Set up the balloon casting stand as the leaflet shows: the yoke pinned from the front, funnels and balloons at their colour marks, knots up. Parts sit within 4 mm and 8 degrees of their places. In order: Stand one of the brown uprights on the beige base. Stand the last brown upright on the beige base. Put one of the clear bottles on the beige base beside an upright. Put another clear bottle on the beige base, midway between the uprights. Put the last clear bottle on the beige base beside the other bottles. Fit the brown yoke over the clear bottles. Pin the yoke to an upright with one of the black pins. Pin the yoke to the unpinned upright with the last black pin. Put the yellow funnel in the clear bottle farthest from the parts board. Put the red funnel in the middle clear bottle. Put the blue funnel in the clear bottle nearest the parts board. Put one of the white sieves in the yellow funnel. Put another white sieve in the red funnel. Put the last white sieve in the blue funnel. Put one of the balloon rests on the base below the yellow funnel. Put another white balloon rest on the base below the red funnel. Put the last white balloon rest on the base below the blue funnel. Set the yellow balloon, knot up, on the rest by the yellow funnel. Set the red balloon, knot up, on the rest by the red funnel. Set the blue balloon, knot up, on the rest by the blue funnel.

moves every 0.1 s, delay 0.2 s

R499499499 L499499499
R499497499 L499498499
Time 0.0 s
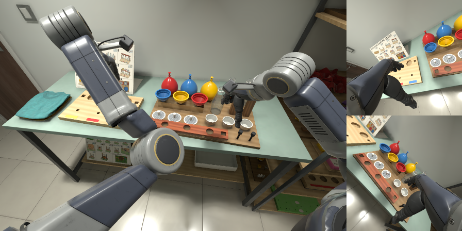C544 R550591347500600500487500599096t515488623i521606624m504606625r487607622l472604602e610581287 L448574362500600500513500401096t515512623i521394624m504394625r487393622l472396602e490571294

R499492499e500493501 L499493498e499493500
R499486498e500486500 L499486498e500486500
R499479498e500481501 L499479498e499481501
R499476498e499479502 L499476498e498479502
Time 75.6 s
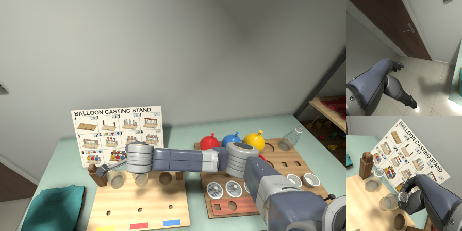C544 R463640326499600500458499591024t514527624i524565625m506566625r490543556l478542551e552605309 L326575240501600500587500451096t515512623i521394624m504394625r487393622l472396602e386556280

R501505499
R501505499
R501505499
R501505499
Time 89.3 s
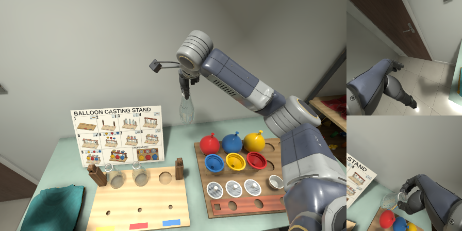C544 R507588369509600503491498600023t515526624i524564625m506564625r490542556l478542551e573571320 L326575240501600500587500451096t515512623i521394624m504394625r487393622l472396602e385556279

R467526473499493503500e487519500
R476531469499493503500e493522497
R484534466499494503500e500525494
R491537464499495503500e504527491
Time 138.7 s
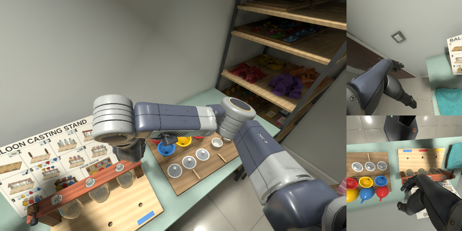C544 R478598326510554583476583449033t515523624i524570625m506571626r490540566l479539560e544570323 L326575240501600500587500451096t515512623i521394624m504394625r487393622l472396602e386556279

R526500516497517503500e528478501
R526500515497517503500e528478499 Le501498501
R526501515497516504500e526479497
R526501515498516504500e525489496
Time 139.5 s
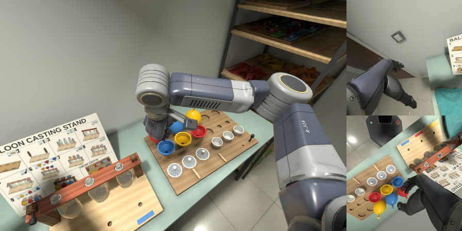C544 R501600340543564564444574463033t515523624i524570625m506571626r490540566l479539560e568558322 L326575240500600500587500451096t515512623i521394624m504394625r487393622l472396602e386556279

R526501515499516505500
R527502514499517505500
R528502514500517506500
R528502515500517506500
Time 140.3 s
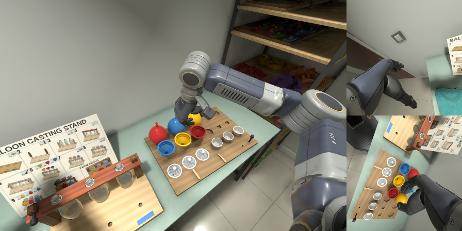C544 R524602353557574536421562497033t515523624i524570625m506571626r490540566l479539560e587564314 L326575240501600500587500451096t515512623i521394624m504394625r487393622l472396602e385556279

R529505513501517507500
R529506513502516507500
R529507513502516507500
R530507513502516507500
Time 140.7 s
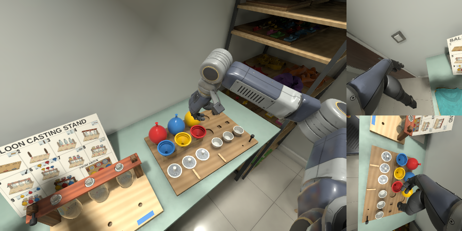C544 R537604359556580522417553519033t515523624i524570625m506571626r490540566l479539560e595568308 L326575240501600500587500451096t515512623i521394624m504394625r487393622l472396602e385556279

R530508512502516507500
R530510512503516507500
R530511511503516508500
R531512511503517508500
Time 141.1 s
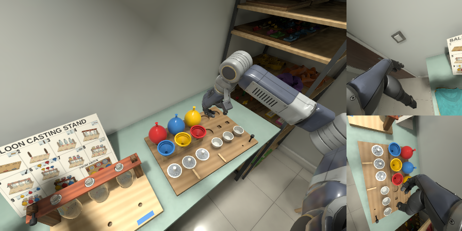C544 R549608364552585511420543541033t515523624i524570625m506571626r490540566l479539560e602574302 L326575240501600500587500451096t515512623i521394624m504394625r487393622l472396602e385556279

R531513510504516508500
R530514510504516507500
R530516509504516507500
R530517509504515508500
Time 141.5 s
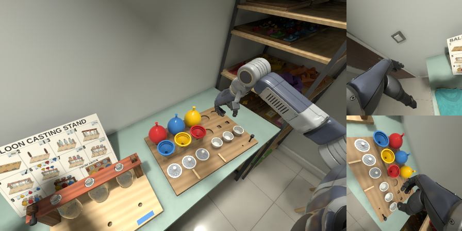C544 R562614369543590504428531562033t515523624i524570625m506571626r490540566l479539560e606581294 L326575240501600500587500451096t515512623i521394624m504394625r487393622l472396602e385556279

R531518508504515508500
R531520508503516508500e503515484
R531521508503516508500e502514485
R531522507504515508500e500516485
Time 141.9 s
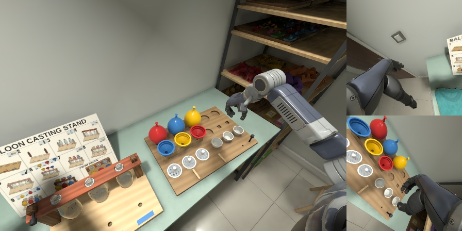C544 R575622373532595499442520579033t515523624i524570625m506571626r490540566l479539560e608589287 L326575240501600500587500451096t515512623i521394624m504394625r487393622l472396602e385556279

R531524507504515507500e499517486
R532525507504515507500e498515488
R532526507503515508500
R532527506503515508500
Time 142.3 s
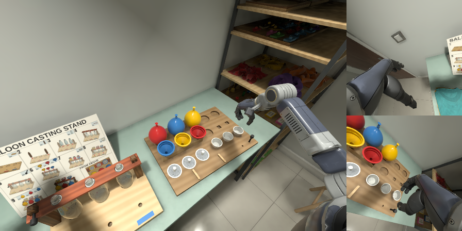C544 R588633377520598498461510591033t515523624i524570625m506571626r490540566l479539560e608596281 L326575240500600500587500451096t515512623i521394624m504394625r487393622l472396602e385556279

R531529506503515507500
R529529505503514506500
R526527504502512505500
R521523504501510504500
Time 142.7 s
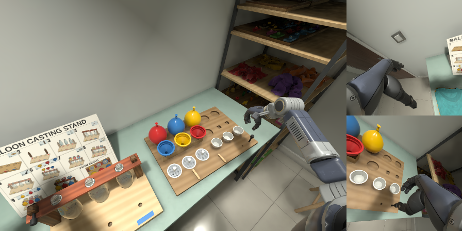C544 R601646380508600499482503598033t515523624i524570625m506571626r490540566l479539560e605602278 L326575240500600500587500451096t515512623i521394624m504394625r487393622l472396602e385556279

R516519503501507503500
R511515501501505502500
R507511500501504502500
R503508500
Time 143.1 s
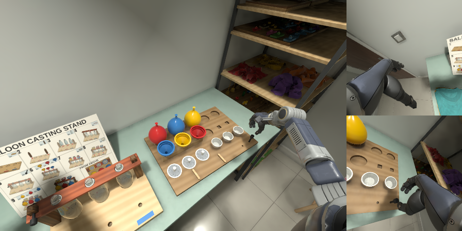C544 R610656382501600499495501600033t515523624i524570625m506571626r490540566l479539560e603605279 L326575240500600500587500451096t515512623i521394624m504394625r487393622l472396602e385556279

R501506499
R500505499
R500503499e501498501
R500501499
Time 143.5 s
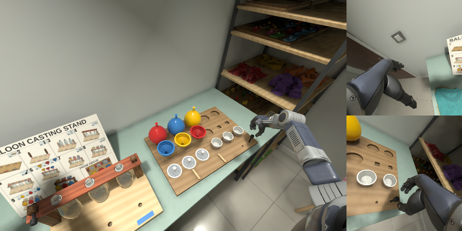C544 R611660382500600500498500600033t515523624i524570625m506571626r490540566l479539560e602606279 L326575240500600500587500451096t515512623i521394624m504394625r487393622l472396602e385556279

hold
hold
R500500499
hold
R500500499500501500500
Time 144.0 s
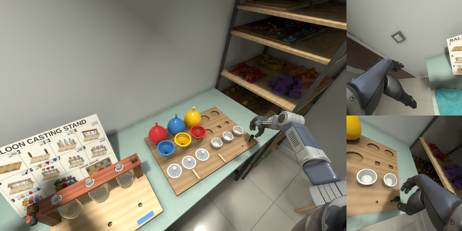C544 R611661382500600500498500600033t515523624i524570625m506571626r490540566l479539560e602605279 L326575240500600500587500451096t515512623i521394624m504394625r487393622l472396602e385556279

hold
R500499499
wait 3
R501508499
R501516499
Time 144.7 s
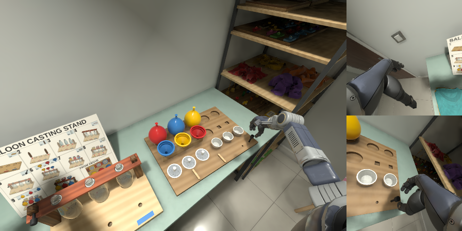C544 R611661382500600500499500600033t515523624i524570625m506571626r490540566l479539560e602605279 L326575240500600500587500451096t515512623i521394624m504394625r487393622l472396602e385556279

R500517498
R500514499
R500508499
hold
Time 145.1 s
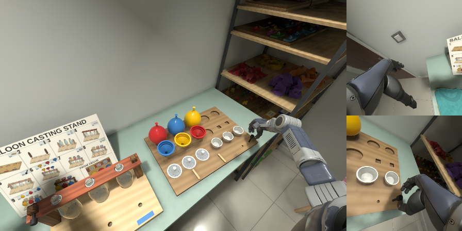C544 R611667382500600500499500600033t515523624i524570625m506571626r490540566l479539560e600607280 L326575240500600500587500451096t515512623i521394624m504394625r487393622l472396602e385556279

R500499499
hold
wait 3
Re494505502
Re490509502
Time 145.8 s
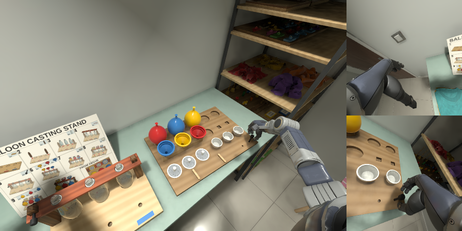C544 R611668382500600500499500600033t515523624i524570625m506571626r490540566l479539560e600607280 L326575240500600500587500451096t515512623i521394624m504394625r487393622l472396602e385556279

Re489510503
hold
hold
hold
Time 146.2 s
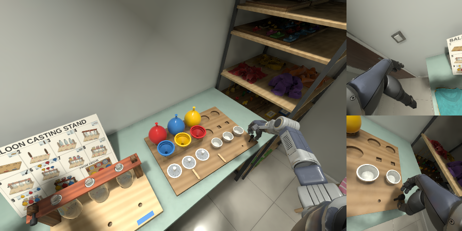C544 R611668382500600500499500600033t515523624i524570625m506571626r490540566l479539560e596611280 L326575240500600500587500451096t515512623i521394624m504394625r487393622l472396602e385556279

Rt500506500i500496500m500494499
hold
Rt500505500i500496500m500495500
Rt500505500i500496500m500496500
Rt500504500i500496500m500496500
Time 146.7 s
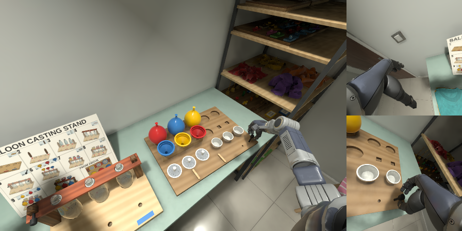C544 R611668382500600500499500600023t515528624i524567625m506565625r490540566l479539560e596611280 L326575240500600500587500451096t515512623i521394624m504394625r487393622l472396602e385556279

Rt500504500i500496500m500495500
Rt500505500i500496500m500495500
Ri500496500m500495500
Rt500501500i500499500m500499500
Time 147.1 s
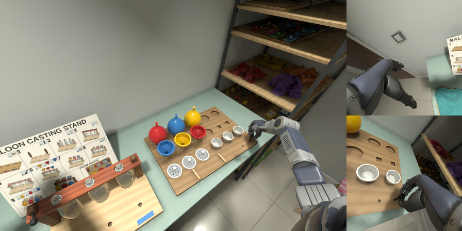C544 R611668382500600500499500600014t515533625i524562625m506560625r490540566l479539560e596611280 L326575240500600500587500451096t515512623i521394624m504394625r487393622l472396602e385556279

Rt501505498i499499499m500499499r500500499l500500499
Rt501510497i499497499m500497498r500500497l500500497
Rt501512496i499495498m500495497l501500497
R500497499r500500497
